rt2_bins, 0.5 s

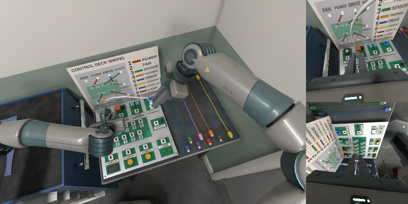R 639 -219 266, -3 49 -87, -100 -6 0, 15. L 651 -19 145, 69 12 -72, 18 -98 1, 11. Base. Camera 335 -225 805, 49 2 -87, -4 -100 -5

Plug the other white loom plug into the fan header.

0 136 187 62 147 129 149 255 135 164 94 128 128 136 255 128 128 128
